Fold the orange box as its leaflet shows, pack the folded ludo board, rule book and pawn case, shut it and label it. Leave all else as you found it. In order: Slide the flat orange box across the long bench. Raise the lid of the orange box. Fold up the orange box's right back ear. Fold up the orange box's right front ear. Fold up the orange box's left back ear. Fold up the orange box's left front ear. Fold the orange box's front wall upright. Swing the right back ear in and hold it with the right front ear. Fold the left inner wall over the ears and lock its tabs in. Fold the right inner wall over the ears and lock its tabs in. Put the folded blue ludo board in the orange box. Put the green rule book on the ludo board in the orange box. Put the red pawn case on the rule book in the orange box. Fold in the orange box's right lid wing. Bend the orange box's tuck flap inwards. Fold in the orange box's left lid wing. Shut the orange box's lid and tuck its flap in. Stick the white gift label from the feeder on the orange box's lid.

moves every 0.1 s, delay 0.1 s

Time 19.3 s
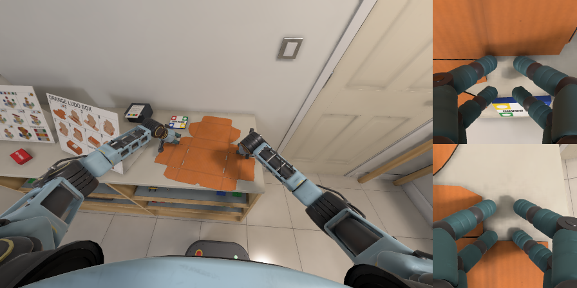C551 R541656360511588546597500477016t519484631i519516631m481516631r481484631e579605270 L443656380511588546402500521014t518516631i519485631m481484631r481516631e405588286 E504552

R520501478500496500500 L517501466499496500500i500498501
R521501478500495500500 L517501466499496500500i500497501
R521501478500495500500m500501500 L517501466499496500500i500496501
R521501478499496500500e526497482 L516501466500496500500
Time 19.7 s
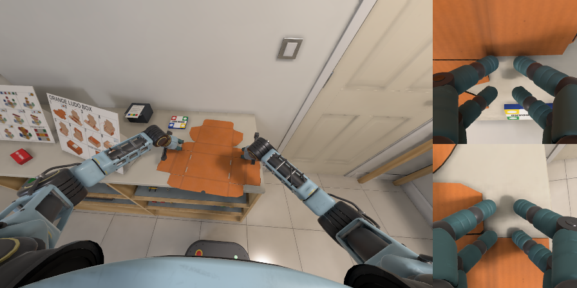C551 R547656353508588547598501482016t519484631i519516631m481515631r481484631e588606264 L448656369509588547401500517013t518516631i519486631m481484631r481516631e401589281 E504552

R522501478499496499500e526495482 L517501466500496500500t500501500i500496501
R522501478499496499500e526494482 L517501466500496500500i500496501
R522501478500495499500r500501499 L517501466499496500500e495502492
R522501478500495500500 L517501466499496500500i500496501
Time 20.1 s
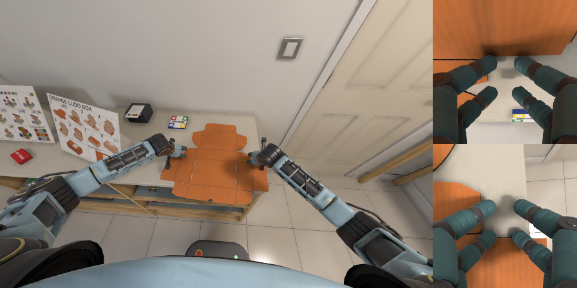C551 R554656346506588547599500487016t519484631i519516631m481516631r481483631e597604257 L454655358506588547401500513015t518517631i519485631m481484631r481516631e398590277 E504552

R522501478500495500500 L516501466500496500500
R517500481r500501500 L513501472500497500500
R511500488 L508501482t500499500
Li500497501
